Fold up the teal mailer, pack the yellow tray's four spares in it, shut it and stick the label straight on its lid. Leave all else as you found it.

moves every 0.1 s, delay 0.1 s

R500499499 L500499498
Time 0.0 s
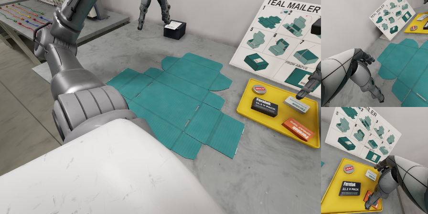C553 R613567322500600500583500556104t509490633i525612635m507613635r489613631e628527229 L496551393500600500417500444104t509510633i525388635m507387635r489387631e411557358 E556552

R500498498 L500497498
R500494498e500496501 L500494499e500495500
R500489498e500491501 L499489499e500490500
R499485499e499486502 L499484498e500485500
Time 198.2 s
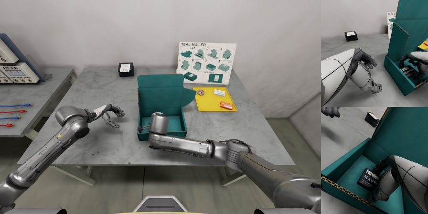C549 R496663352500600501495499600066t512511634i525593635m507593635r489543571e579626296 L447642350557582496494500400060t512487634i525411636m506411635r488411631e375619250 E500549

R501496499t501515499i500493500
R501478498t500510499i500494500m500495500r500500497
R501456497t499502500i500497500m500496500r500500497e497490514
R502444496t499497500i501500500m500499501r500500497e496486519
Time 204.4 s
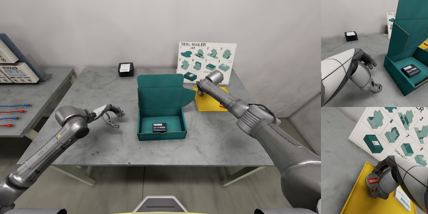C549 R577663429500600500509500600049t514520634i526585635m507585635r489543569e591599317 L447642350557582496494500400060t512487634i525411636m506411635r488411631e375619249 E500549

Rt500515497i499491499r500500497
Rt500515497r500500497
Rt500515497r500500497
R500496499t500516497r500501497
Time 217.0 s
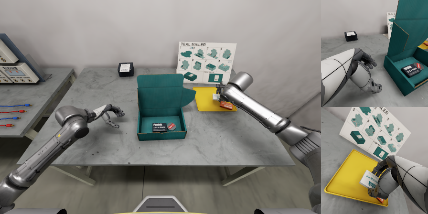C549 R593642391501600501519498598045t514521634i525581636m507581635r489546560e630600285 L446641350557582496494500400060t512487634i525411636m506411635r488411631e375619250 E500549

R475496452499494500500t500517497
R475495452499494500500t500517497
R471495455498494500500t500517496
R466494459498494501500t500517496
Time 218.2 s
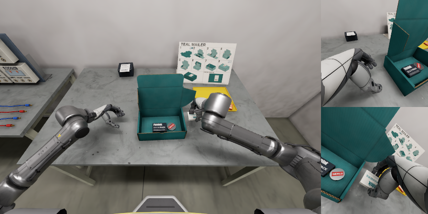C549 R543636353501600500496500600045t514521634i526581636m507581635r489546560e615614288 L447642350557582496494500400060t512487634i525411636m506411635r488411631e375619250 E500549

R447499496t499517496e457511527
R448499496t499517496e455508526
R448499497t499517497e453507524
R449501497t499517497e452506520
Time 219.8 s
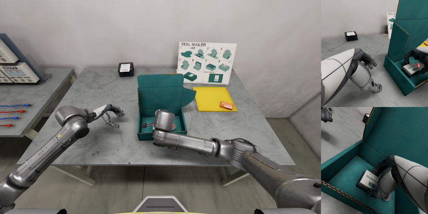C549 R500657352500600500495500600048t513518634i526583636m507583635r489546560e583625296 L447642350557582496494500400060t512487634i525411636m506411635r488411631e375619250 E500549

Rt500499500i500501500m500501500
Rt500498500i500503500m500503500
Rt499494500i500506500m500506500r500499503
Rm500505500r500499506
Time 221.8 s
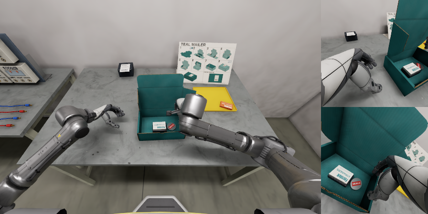C549 R532635352500600500495500600059t512513634i525588636m507588635r489544571e609616292 L447642350557582496494500400060t512487634i525411636m506411635r488411631e375619250 E500549

R555501504500502500500e542486474
R555502508500505500500e537486475
R553504512500507500500e531486477
R552506514500508500500
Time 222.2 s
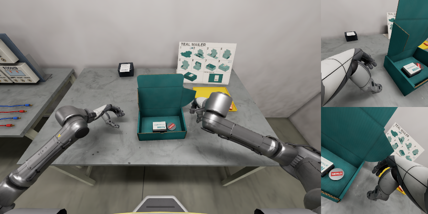C549 R554636356500600500501500600059t512513634i525588636m507588635r489544571e625610281 L446642350557582496494500400060t512487634i525411636m506411635r488411631e375619250 E500549

R552506515500508500500
R551506516500508500500
R549505520501509500500
R547505525501509499500
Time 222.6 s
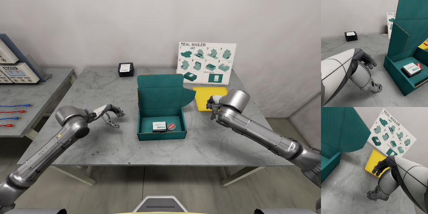C549 R576639364499600500513501599059t512513634i525588636m507588635r489544571e633605274 L446642350557582496494500400060t512487634i525411636m506411635r488411631e375619250 E500549

R544505530501509499500
R541504534501509499500e501492511
R540504536501509500500
R540503536501509500500
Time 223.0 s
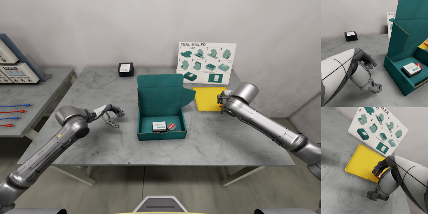C549 R594642378500600499526501597059t512513634i525588636m507588635r489544571e634601277 L446641350557582496494500400060t512487634i525411636m506411635r488411631e375619250 E500549

R539503535501509499500
R539505535501509499500
R535511533501508499500
R530515527501506499500
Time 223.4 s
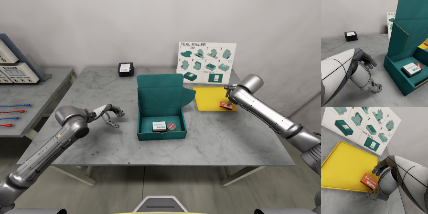C549 R611645393500600499538501593059t512513634i525588636m507588635r489544571e630600285 L446641350557582496494500400060t512487634i525411636m506411635r488411631e375619250 E500549

R517510516501504499500
R505503505
hold
hold
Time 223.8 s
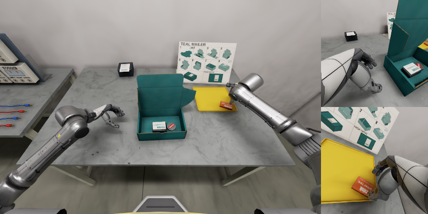C549 R616648397500600500541500591059t512513634i525588636m507588635r489544571e628600287 L446641350557582496494500400060t512487634i525411636m506411635r488411631e375619250 E500549

hold
R499500499
R499500499
R498500499
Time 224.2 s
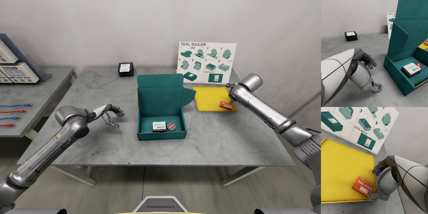C549 R616648397500600500541500591059t512513634i525588636m507588635r489544571e628600287 L446641350557582496494500400060t512487634i525411636m506411635r488411631e375619250 E500549

hold
hold
hold
R496511501t500499500i500501500m500501500
R493523503
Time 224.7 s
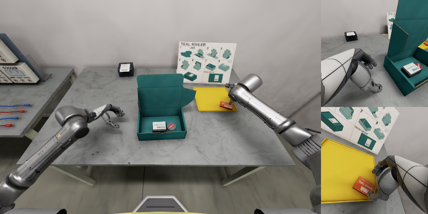C549 R615648397500600500541500591059t512513634i525588636m507588635r489544571e627601288 L446641350557582496494500400060t512487634i525411636m506411635r488411631e375619250 E500549

R493530502e488511504
R496528501
R498521499
R500512499
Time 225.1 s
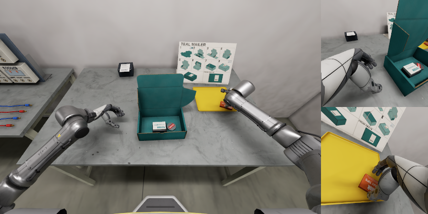C549 R613661398500600499541500591061t512512634i525589636m507589635r489544571e623606288 L446641350557582496494500400060t512487634i525411636m506411635r488411631e375619249 E500549

R500505499
hold
hold
Rt500502500i500499499m500498500
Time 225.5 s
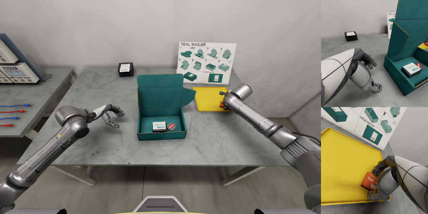C549 R613663399500600500541500591061t512512634i525589636m507589635r489544571e623606288 L447641350557582496494500400060t512487634i525411636m506411635r488411631e375619250 E500549

Rt501506500i500495500m500495500
Rt501509500i500492500m500491500
Rt502510500i500490500m500489500
R500500498500500501500t500504500i500497500m500499500
Rt500510499i500496499m499497499r500500498
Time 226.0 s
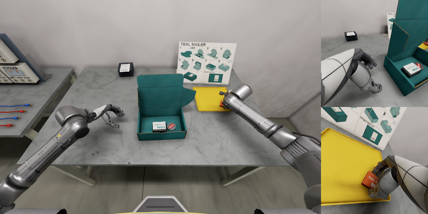C549 R613663399500600500541500591047t513519634i526582636m507582636r489544571e623606288 L447641350557582496494500400060t512487634i525411636m506411635r488411631e375619250 E500549

Rt501517497i499494499m499495498r500500497
Rt501516497i499493499m499493498r500500497
Rt501517497i499490499m500491498r500500497
Rt501516497r500500497
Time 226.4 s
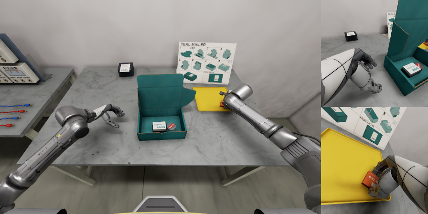C549 R613663398500600500541500591045t514521634i525583635m507582635r489544568e623606288 L447641350557582496494500400060t512487634i525411636m506411635r488411631e375619250 E500549

Rt501516497r500500497
Rt501517497r500501497
Rt501517497r500501497
R500496499t501517497r500501497
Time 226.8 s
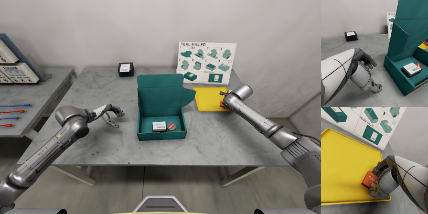C549 R613663398500600500541500591045t514521634i525582636m507582635r489545564e623606288 L447641350557582496494500400060t512487634i525411636m506411635r488411631e375619250 E500549

R499478499t500517497r500501497
R498459497t500517497
R489454488500498500500t500517496r500501498
R479462478500495500500t500517496
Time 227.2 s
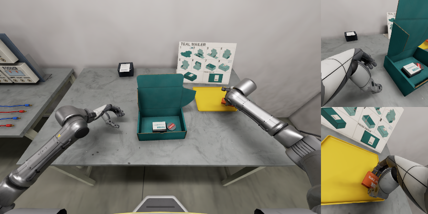C549 R611650396500600501540500592045t514521634i525582636m507581635r489546561e627602287 L446641350557582496494500400060t512487634i525411636m506411635r488411631e375619249 E500549

R470475470500493500500t500517496e514494486
R465486465499492500500t500517497
R463492462499491500500t500517497
R462493462499491500500t500517497
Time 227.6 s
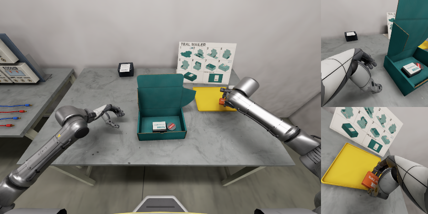C549 R597643383500600501530499596045t514521634i525582636m507581635r489546560e632602280 L446641350557582496494500400060t512487634i525411636m506411635r488411631e375619250 E500549

R462492462499492501500t500517497
R462492463499492501500t500517497
R461492465499491500500t500517497
R458493468499491500500t500517497
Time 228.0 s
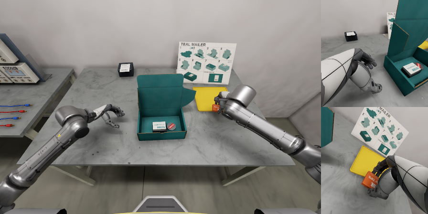C549 R581640368500600501518499598045t514521634i525582636m507581635r489546560e633605274 L446641350557582496494500400060t512487634i525411636m506411635r488411631e375619250 E500549

R454493473499491500500t500517497e492506507
R452492478499491501500t500517497
R450492482499491501500t500517497
R450492484499492500500t500517497
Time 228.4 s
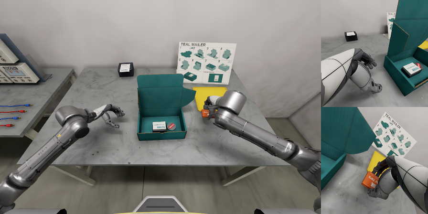C549 R562637358500600501505499600045t514520634i525582636m507581635r489546560e628608278 L447642350557582496494500400060t512487634i525411636m506411635r488411631e375619250 E500549

R449493485500492500500t500517497
R449494487500493500500t500517497
R449496490t500517497e466511527
R448497493499498501500t499517497
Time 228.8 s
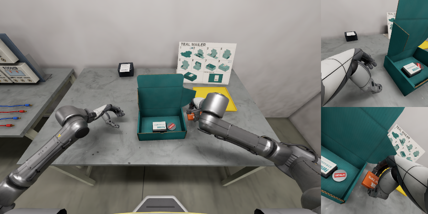C549 R540635353501600501496499600045t514520634i525582636m507581635r489546560e615614288 L447641350557582496494500400060t512487634i525411636m506411635r488411631e375619250 E500549

R448498496t499517497
R448499497t499517497
R448499497500499500500t499517497
R449500497t499517497e454504521
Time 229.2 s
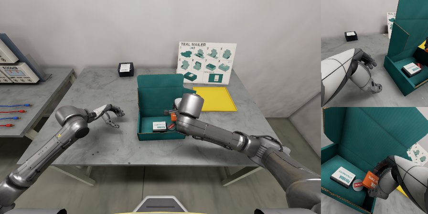C549 R518635352500600500495500600045t514520634i525582636m507581635r489546560e596619298 L447642350557582496494500400060t512487634i525411636m506411635r488411631e375619250 E500549

R450503497t499517497e456503518
R454510498t499517497e460504511
R469526501t499518497e476508500
R486538503t499518497e493510491
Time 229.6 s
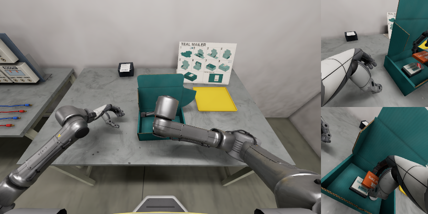C549 R499641352501600500495500600045t514520634i525582636m507581635r489546560e581621303 L447642350557582496494500400060t512487634i525411636m506411635r488411631e376619250 E500549

R498533502t499517496e502509490
R502520500t499517496e503505493
R502513499t499517496
R501510499t499513498i500494499m500494499
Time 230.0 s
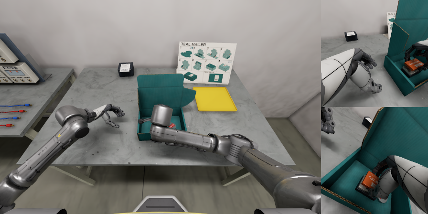C549 R498651352500600500495500600045t514521634i525582636m507581635r489546560e581623299 L447641350557582496494500400060t512487634i525411636m506411635r488411631e375619250 E500549

R501506499t500504500i500498500m500498500
Rt500499500i500501500m500501500
hold
Ri500501500m500501500
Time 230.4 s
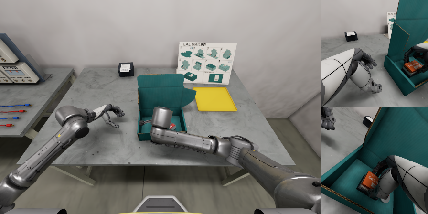C549 R498653352500600500495500600048t513518634i526583636m507583635r489546560e581624299 L447641350557582496494500400060t512487634i525411636m506411635r488411631e375619250 E500549

Rt500499500i500501500m500501500
Rt500498500i500503500m500503500
Rt499493500i500506500m500506500r500499503
Rt499495500i500505500m500505500r500498506
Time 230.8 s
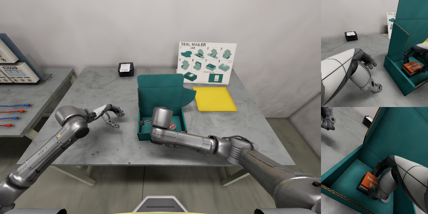C549 R498653352500600500495500600054t513516634i526586636m507586635r489546560e581624299 L447641350557582496494500400060t512487634i525411636m506411635r488411631e375619250 E500549

Rr500497507
Rr500498507
Rr500500505
Rr500500504
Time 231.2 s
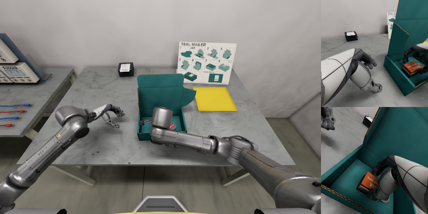C549 R498653352500600500495500600060t512513634i526589636m507589635r489543569e581624299 L447641350557582496494500400060t512487634i525411636m506411635r488411631e375619250 E500549

hold
Rr500500501
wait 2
R502499499
hold
R502499499
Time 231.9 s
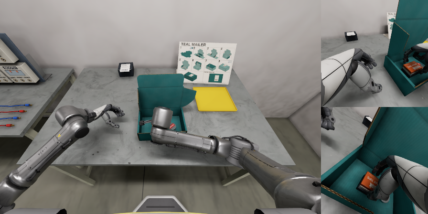C549 R498653352500600500495500600060t512512634i526589636m507589635r489543571e581624299 L447641350557582496494500400060t512487634i525411636m506411635r488411631e375619250 E500549

hold
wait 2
R501497499 L501497499
R501492499e500492501 L501492499e502494501
R501484499e500483501 L501484499e502485501
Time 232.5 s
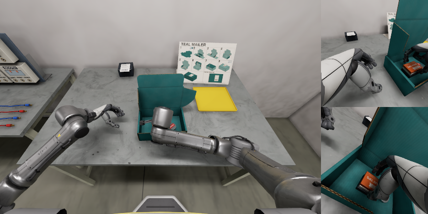C549 R498652352500600500495500600060t512512634i526589636m507589635r489543571e582624299 L447641350557582496494500400060t512487634i525411636m506411635r488411631e375619250 E500549

R501477499e499478501 L501477499e501479501
R501472499e499477502 L501472499e499477503
R501473499e499477502 L501473499e499477503
R501477499e499478501 L501476499e500478502
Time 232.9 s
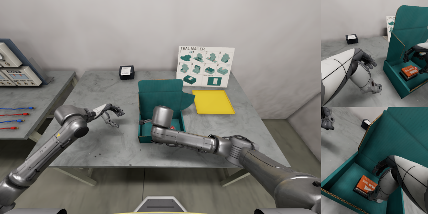C549 R498651353500600500495500600060t512512634i526589636m507589635r489543571e581623299 L447640350557582496494500400060t512487634i525411636m506411635r488411631e375619250 E500549

R501478499e499479501 L501478499e500479501
R501479499e499479501 L501479499e500479501
R500480499e499479501 L501479499e501479501
R501479499e499478500 L501478499e501479501
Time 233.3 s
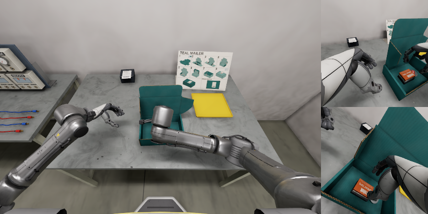C549 R498651352500600500495500600060t512512634i526589636m507589635r489543571e581623299 L447640350557582496494500400060t512487634i525411636m506411635r488411631e375619250 E500549

R501479499e500478500 L501479499e501479501
R501483499e500479499 L501483499e502480500
R501491499e500487499 L501491499e502488500
Re500496500
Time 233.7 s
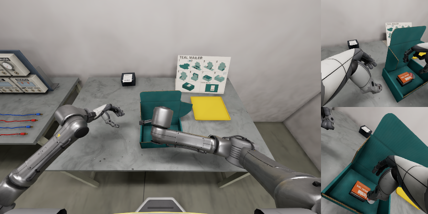C549 R498653353500600500495500600060t512512634i526589636m507589635r489543571e581624299 L447642350557582496494500400060t512487634i525411636m506411635r488411631e376620250 E500549

hold
L501498499
hold
hold
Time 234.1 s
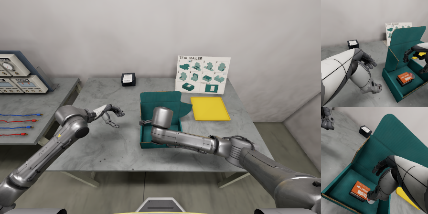C549 R498653352500600500495500600060t512512634i526589636m507589635r489543571e582624298 L447642350557582496494500400060t512487634i525411636m506411635r488411631e376620249 E500549

R517498498500500504500
R539498497500499511500 L502499499m500501500r500501500
R555499496499498515500e565497467 L514505493500499503500t501496500i500504500m500504500r500504500
R559499495499498515500e567492463 L531514485501498508500t501493500i500507500m500508500r500508500
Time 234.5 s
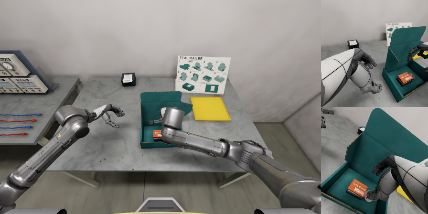C549 R512653352488599499493500600060t512513634i526589636m507589635r489543571e599624290 L449643349556583496495499400058t512487634i525412636m506413636r488412631e378621249 E500549

R557498495499499515500e562488460 L540519481501497510500t502490500i500510500m500510500r500510500
R555498496499499516500e558483458 L542521481500497510500t502489500i500511500m500511500r500511500
R553499498499498516500 L541522481500497511500t502490500i500506500m500505500r500505500
R551500501498498516500 L541522481500497511500t500497500i500506500m500505500r500505500
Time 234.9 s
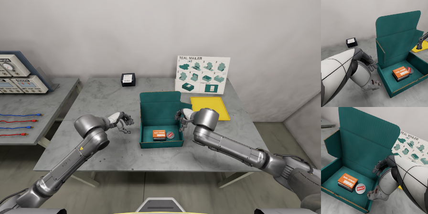C549 R533652351466594497491500600060t512513634i526589636m507589635r489543571e623617273 L464652342543590499499500400033t515474634i525424636m506425636r488424632e392633248 E500549

R545500507498498517500 L541522480500497511500t500498500
R537500513498498518500 L541522481501497510500t500498499i500505499m500502499
R530500517498497518500 L536527484501498509500t500501500i500501500m500501500
R527501519498497518500 L529533488500498507500t500501500
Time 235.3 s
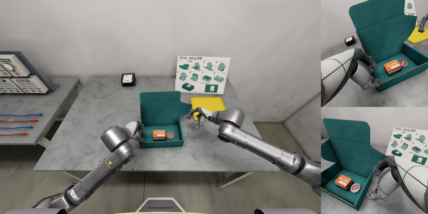C549 R548652355443582492486500599060t512513634i526589636m507589635r489543571e636605266 L480663335529596502504501400028t515472634i525429635m506427635r488427631e409642246 E500549

R523501518498498516500 L519532493t500496499i500502499m500502499
R520500516498498514500 L509528496500500501500t500499501i500499500m500499500e508503495
R519501516498499513500e507469522 L503523498i500502500m500501500r500502500e501501496
R517501521497499512500e496493518 L500514499t500499501i500504501m500504501r500505500
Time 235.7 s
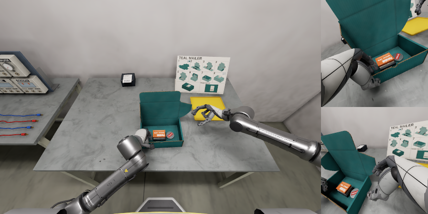C549 R557652363427567488483500599060t512513634i526589636m507589635r489543571e642591272 L486675333525597502505500400027t515472634i525428636m506427635r488427632e414644243 E500549

R513500524497498512500e484521511 L500505499t501494500i500505500r500505500
R507500529498497514500e473534515 Li500506500m500505500r500506500
R500501539498496514500 Lt501494500i500507500m500506500r500506500
R492501548498496513500 Lt501495500i500506500m500506500r500506500
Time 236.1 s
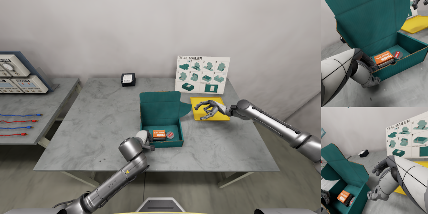C549 R561653376416551483480500598060t512513634i526589636m507589635r489543571e631603280 L486677333526597502505501400015t516466634i525435636m506434636r488434632e414644243 E500549

R486503550497497511500 Lt501495500m500505500r500505500
R477505539498499509500 Lt501495500m500504500
R463507519499503505500 Lt500495499i500504499m500502499
R463507504499506502500 Lt500499500i500501500m500501500
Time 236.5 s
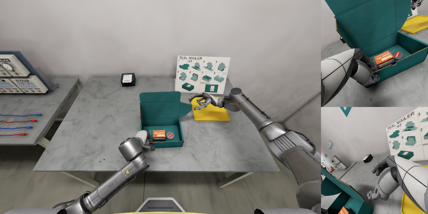C549 R551654391410537479477500597060t512513634i526589636m507589635r489543571e613609294 L486677333526597502505500400004t517460635i525440636m506440635r488439632e415644242 E500549

R479503497 Lt500499500
Li500499500
hold
Lt500497500i500502500m500504500r500504500
